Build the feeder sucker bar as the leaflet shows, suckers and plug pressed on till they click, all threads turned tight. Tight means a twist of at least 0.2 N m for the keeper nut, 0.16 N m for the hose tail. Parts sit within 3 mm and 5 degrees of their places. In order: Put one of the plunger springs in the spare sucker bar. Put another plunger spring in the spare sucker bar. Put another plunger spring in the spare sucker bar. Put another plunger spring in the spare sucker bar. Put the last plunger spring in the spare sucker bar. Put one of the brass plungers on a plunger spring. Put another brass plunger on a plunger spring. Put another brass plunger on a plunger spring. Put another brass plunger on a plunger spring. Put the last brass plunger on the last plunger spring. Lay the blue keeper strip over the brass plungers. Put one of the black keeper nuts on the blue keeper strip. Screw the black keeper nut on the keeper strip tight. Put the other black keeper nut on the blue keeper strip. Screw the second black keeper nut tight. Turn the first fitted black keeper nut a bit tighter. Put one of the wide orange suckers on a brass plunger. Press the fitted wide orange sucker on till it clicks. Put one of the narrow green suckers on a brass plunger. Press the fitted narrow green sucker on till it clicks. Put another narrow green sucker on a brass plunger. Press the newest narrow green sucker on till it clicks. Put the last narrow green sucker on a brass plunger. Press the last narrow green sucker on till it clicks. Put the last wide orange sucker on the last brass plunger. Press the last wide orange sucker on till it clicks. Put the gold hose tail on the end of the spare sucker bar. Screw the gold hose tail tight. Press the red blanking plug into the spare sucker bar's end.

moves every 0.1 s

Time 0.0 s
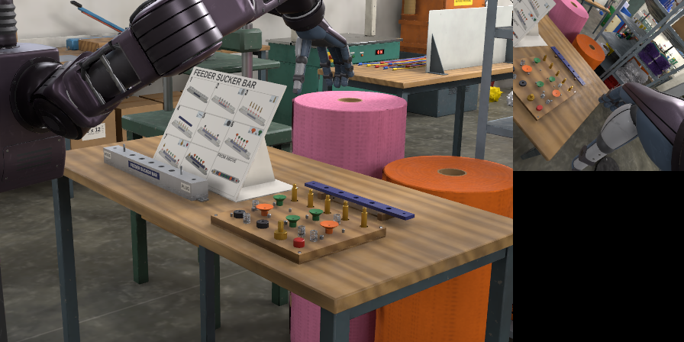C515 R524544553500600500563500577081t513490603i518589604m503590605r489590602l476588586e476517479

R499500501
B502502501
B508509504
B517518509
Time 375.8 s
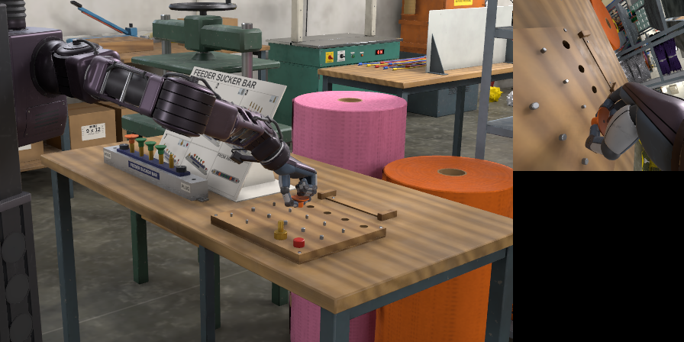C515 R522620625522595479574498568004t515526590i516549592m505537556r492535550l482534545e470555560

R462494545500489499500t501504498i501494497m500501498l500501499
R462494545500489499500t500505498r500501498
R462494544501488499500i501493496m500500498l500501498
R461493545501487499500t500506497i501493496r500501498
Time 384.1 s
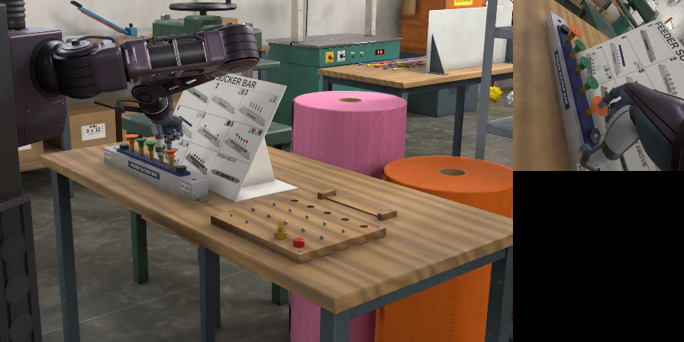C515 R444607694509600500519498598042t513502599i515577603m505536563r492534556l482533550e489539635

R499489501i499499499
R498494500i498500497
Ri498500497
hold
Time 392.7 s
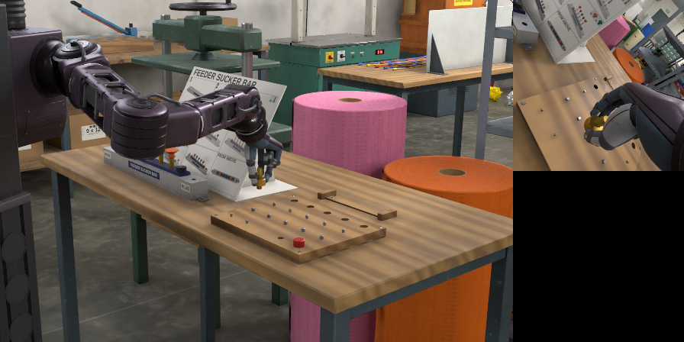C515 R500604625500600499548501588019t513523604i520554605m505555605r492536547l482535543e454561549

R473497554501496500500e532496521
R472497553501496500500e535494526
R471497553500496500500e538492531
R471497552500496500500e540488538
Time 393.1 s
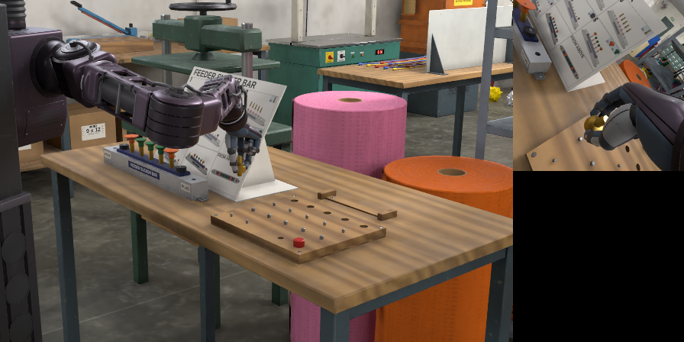C515 R491604643501600500543500590019t513523604i520554605m505555605r491536547l482535543e468559559

R470497551500496501500e540484543
R469498550500496501500
R468498550501496500500
R467497550501495500500
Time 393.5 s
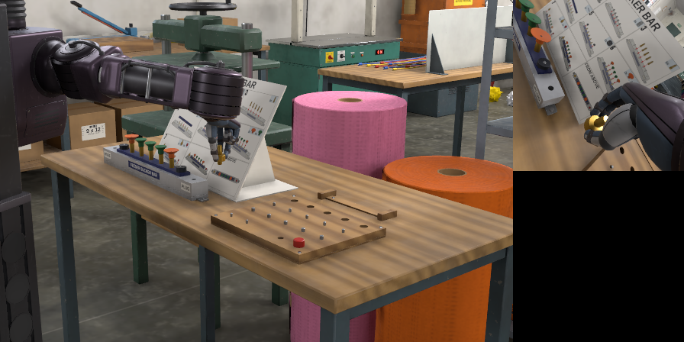C515 R477603666501600499537500593019t513523604i520554605m505555605r491536547l482535543e484550579

R466497548501495500500
R466497548500496500500
R465497547500496500500
R464497547500495501500
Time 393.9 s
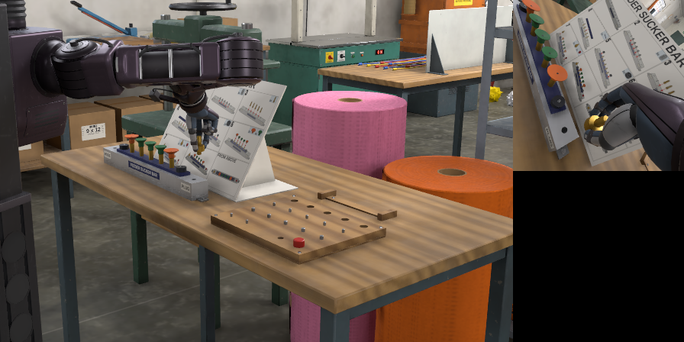C515 R464602685501600499532501595019t513523604i520554605m505555605r491536547l482535543e492541608

R463497546501495501500
R462497546501496500500
R462497546501496500500
R463497545500496500500
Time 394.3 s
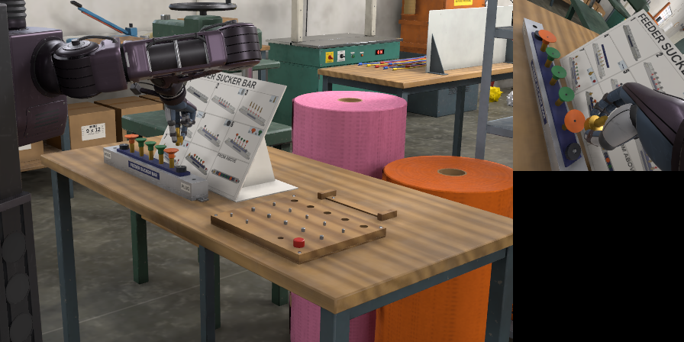C515 R449601704500600500526500597019t513523604i520554605m505555605r491536547l482535543e489538634

R463497544500496500500
R463497544501496500500e475497552
R462497545501495500500t499512497e472497549
R462497544501496500500e470499545
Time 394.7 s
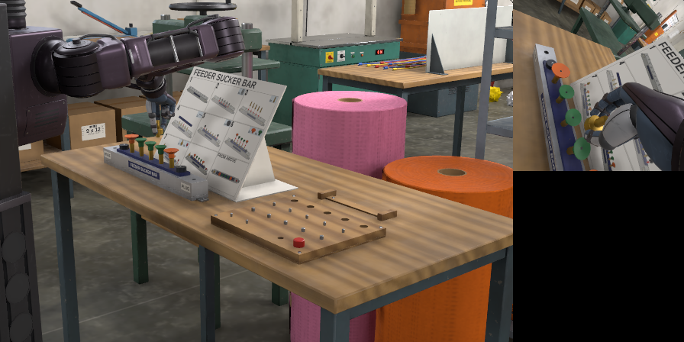C515 R435600722500600500520500598019t513523604i520554605m505555605r491536547l482535543e479536656

R462497544501496500500e466500543
R463497544501497500500
R462496545501497500500
R462497544500497500500
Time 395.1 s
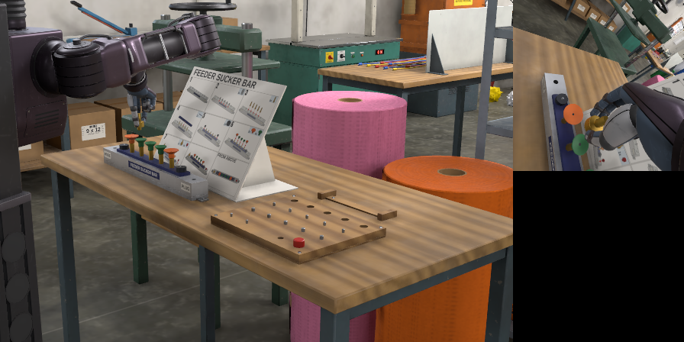C515 R421599738500600500516500599019t512523604i520554605m505555605r491536547l482535543e465537672

R462501543500497500500e456507533
R463508543e454512530
R467519538501499499500
R473532531
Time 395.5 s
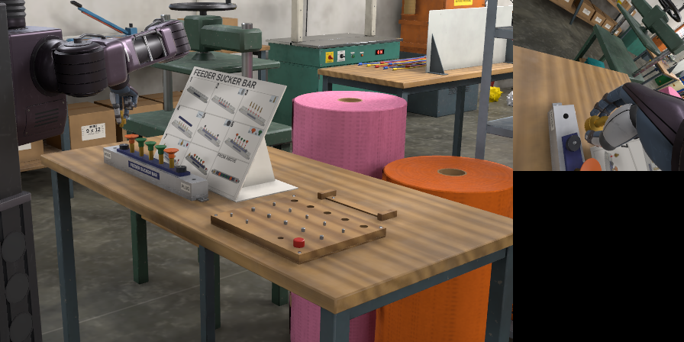C515 R405602757500600499513501599019t512523604i520554605m505555605r491536547l482535543e447542685

R482538521
R491535511e485545503
R498525503e497539497
R501512499501500500500
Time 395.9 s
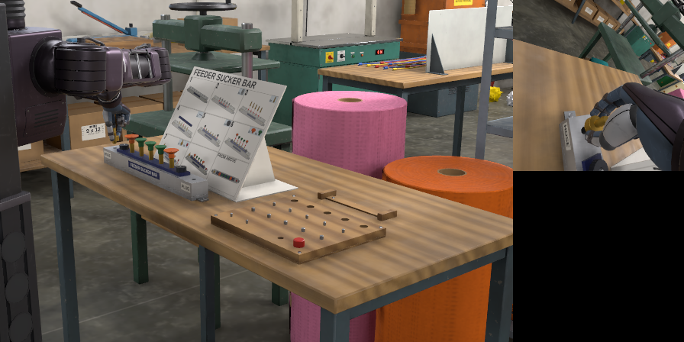C515 R400616763500600499512501599019t511523604i520554605m505555605r491536547l482535543e438557687

R501502500t502512498m500492497
hold
hold
R500499499
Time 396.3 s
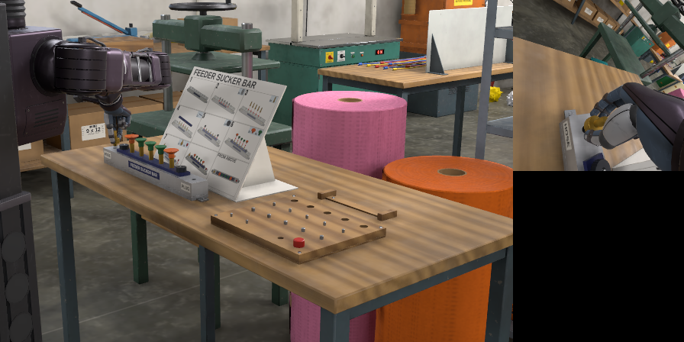C515 R400616763500600500512500599020t512522605i520554605m505555605r491536547l482535543e438558687

hold
R499499499
R498500499
R498501499e500507499
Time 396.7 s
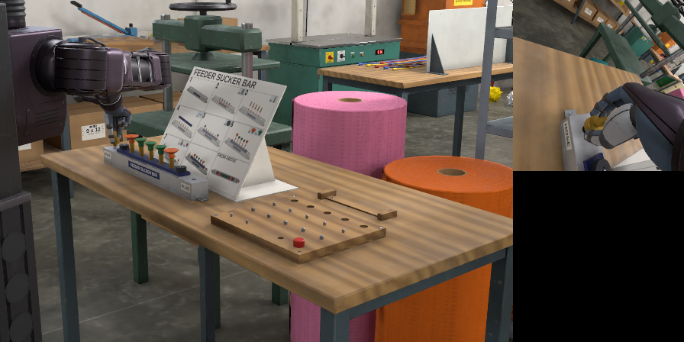C515 R400616763500600500512500599020t513522605i520554605m505555605r491536547l482535543e438558687

R499502499e500509499
R499502499e500508499
R499501499e499508499
R499501499e499508499
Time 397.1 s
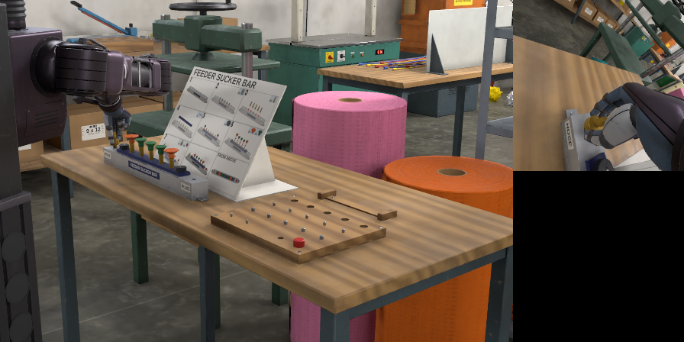C515 R400617763500600500512500599020t513522605i520554605m505555605r491536547l482535543e438562687

R500502500e499507499
R500502500e499507499
R499501499e500504499
R499502499
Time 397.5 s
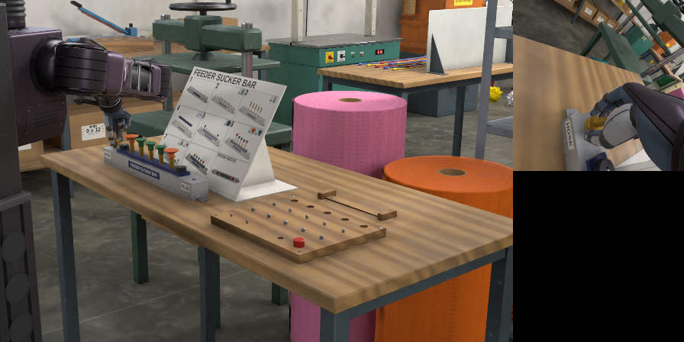C515 R400618763500600500512500599019t513522605i520554605m505555605r491536547l482535543e438564686

R499503500t500512496
R499500500
R499500499
hold
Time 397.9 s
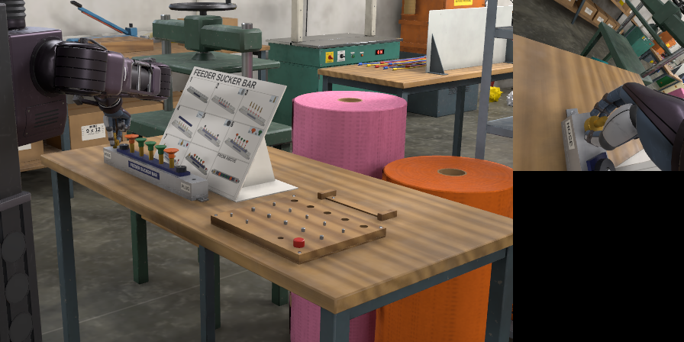C515 R400618763500600500512500599019t512522604i520554605m505554605r491536547l482535543e438564686

hold
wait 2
R499499499500501500500
R499500499500508500500
R498500499500516500500
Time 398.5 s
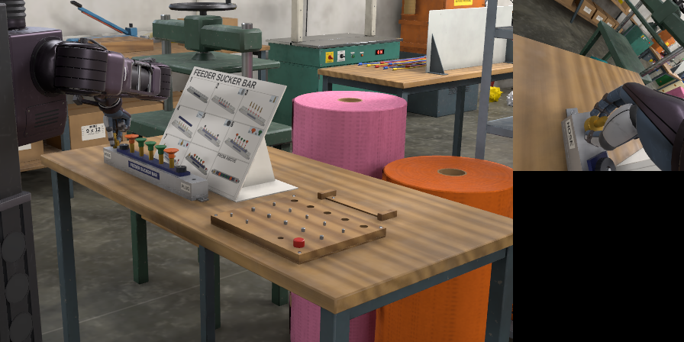C515 R400618763500600500516500599019t512522604i520554605m505554605r491536547l482535543e438564686

R498500499500520500500
R499499500500519500500
R499499499500513500500
hold
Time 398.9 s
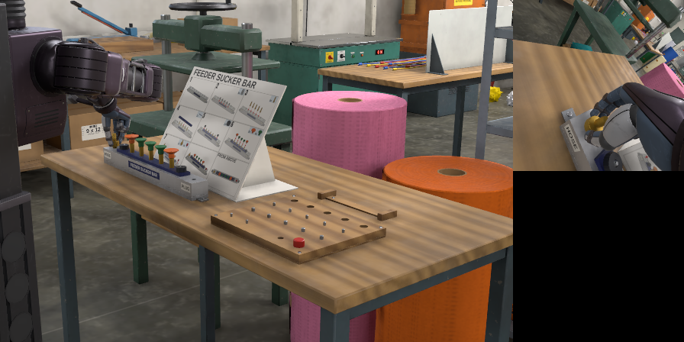C515 R400618763500600499538501593019t512522604i520554605m505555605r491536547l482535543e433565687

hold
hold
hold
Rt501509498i500497499m500494498
Rt500503500i500499500m500498500
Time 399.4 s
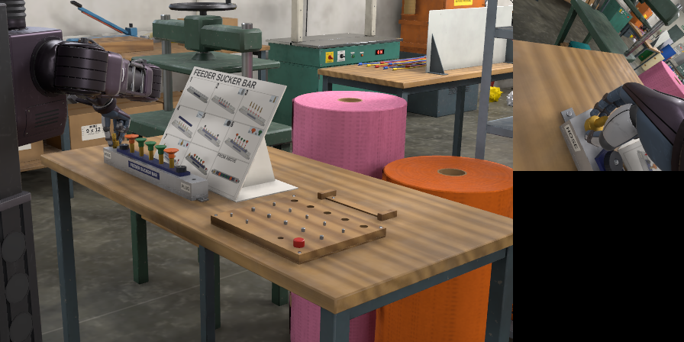C515 R400618763500600499540501592019t512522604i520554605m505555605r491536547l482535543e432565688

Rt500499500i500501500m500501500
Rt500497500i500503500m500503500
Rt500495500i500505500m500505500
R499500500t501495500i500507500m500505500r500499504l500499503
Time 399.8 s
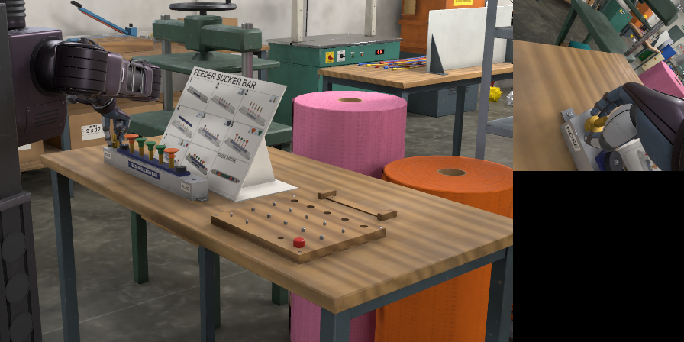C515 R400618762500600499540501592026t512519605i520557605m505558606r491536547l482535543e432565688

Rt501497500i500505500r500499503
Rr500498506l501498505
R502500499r500500503l500499502
R515500501500502500500r500500503
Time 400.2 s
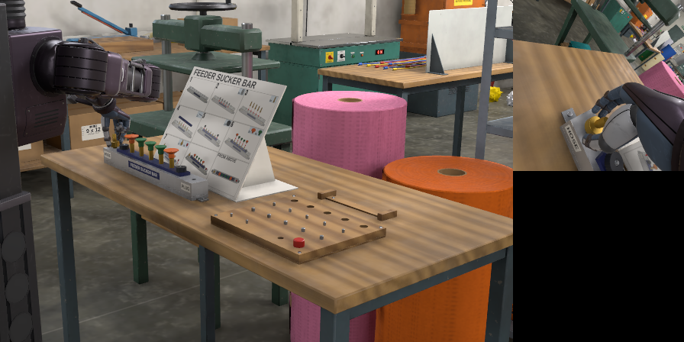C515 R400618763500600499540501592033t513517604i520562605m505562606r491534552l482533547e432565688

R525501504500503500500l500500501
R510501506r500500502
R487501507t500501500
R471500511l501500501
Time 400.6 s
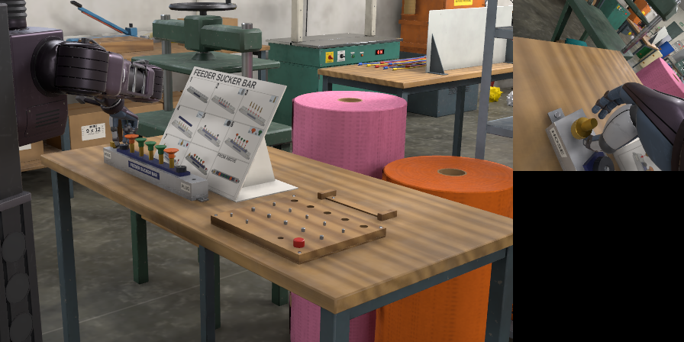C515 R404619765500600499543501590034t508516604i520562605m505562606r491535554l481533548e432565688

R468499512501500500500l501500501
R470499496t511507501r500499501e484498504
R480500477t507508500l500500501e511500499
R501499473t502502500e529499495
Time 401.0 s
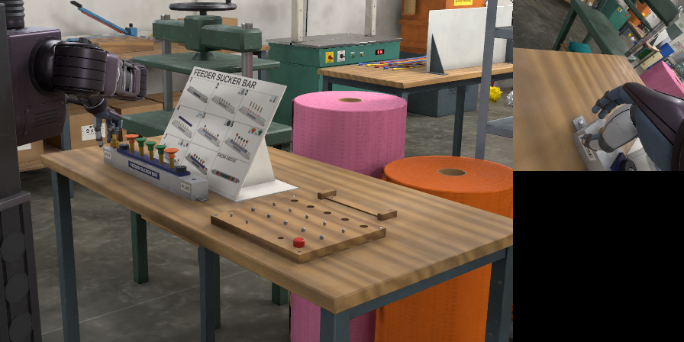C515 R393619764500600500542500591032t514517605i520562605m505562606r491534555l482533549e426565689

R519500480t499500500
R528501484
R532501485m498493499
R528501501m498488498
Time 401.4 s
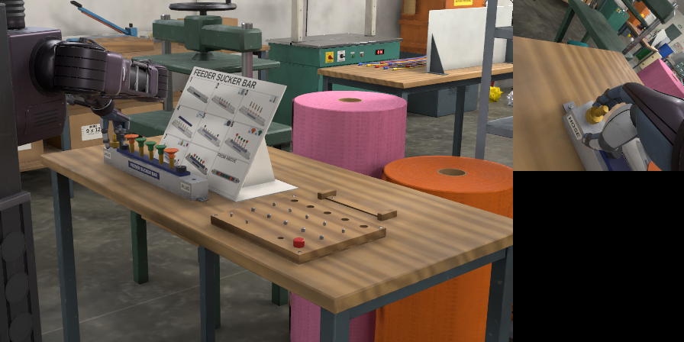C515 R400619759500600501542500591039t513517605i522569606m506568607r491534555l482533549e438565686

R519501520i497490500m500495499
R499500525m500499500
R482500518i500499500m500501500
R472500514
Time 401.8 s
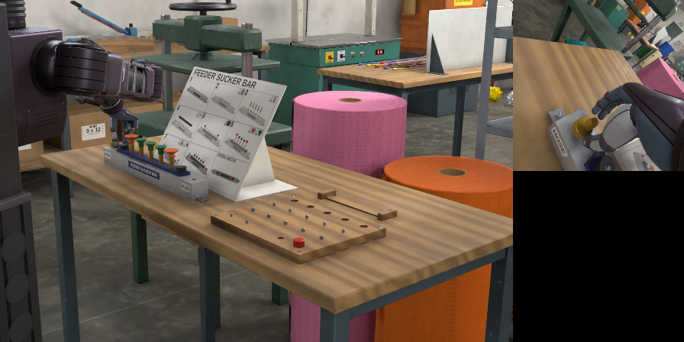C515 R404619765500600499543501590033t508515605i519561606m505561605r491534555l482533549e432565688

R470499512m500501500
R471499496t510508500
R480500476t506508499e512499499
R500500473t501502500
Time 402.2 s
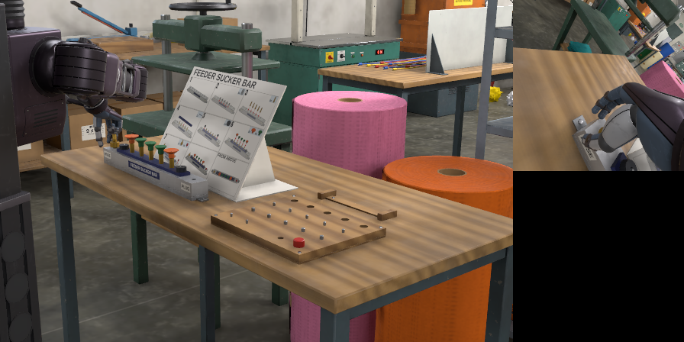C515 R394619765500600500542500591032t513517605i520561605m505561605r491534555l482533549e426565689

R519500480t499500500
R528501484
R533501485m498494499
R530501501m497487498
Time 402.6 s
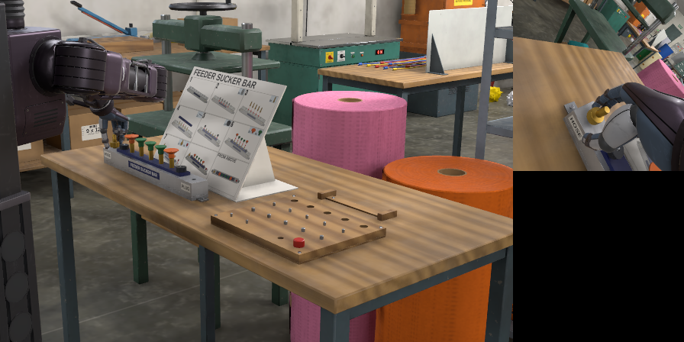C515 R401619758500600501542500591038t513517605i523570606m506566606r491534555l482533549e438565686

R521501520i497490499
R500500525m499499500
R481500518i500499500m500502500
R472499514
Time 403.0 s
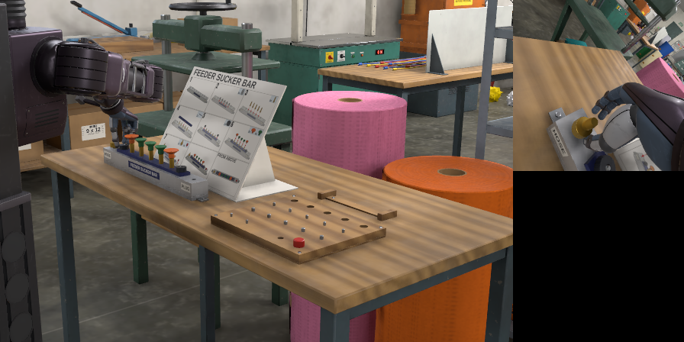C515 R404619765500600499543501590032t507516604i520561605m505561605r491534555l482533549e432565687

R470499512i500501500
R471499496t511507500e485497503
R479500477t507508500
R500500472t502502500
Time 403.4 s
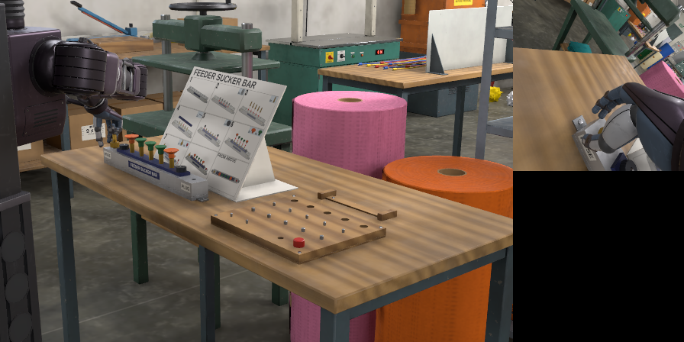C515 R393619764500600500542500591032t514517604i520562605m505562605r491534555l482533549e426565689

R519499480t499500500
R528501484
R533502485m498494499
R530501501m497487499
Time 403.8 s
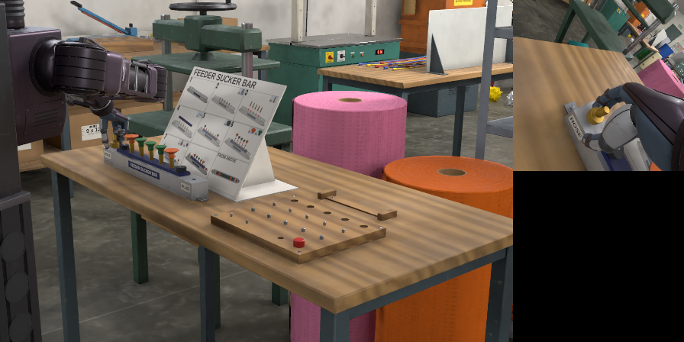C515 R401619758500600501542500591039t513517604i522571606m506566606r491534555l482533549e438565686

R521501520i497490499
R500500525i499495500m499499500
R481500518i500499500
R472499514
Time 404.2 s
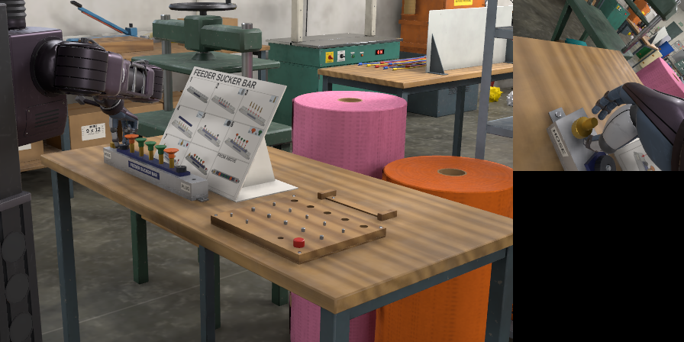C515 R404619765500600499543501590033t508515604i520561605m505561605r491534555l482533549e432566687

R470499512e462496508
R472499496t511508501e485496504
R480500476t507508500
R500499472t502502500
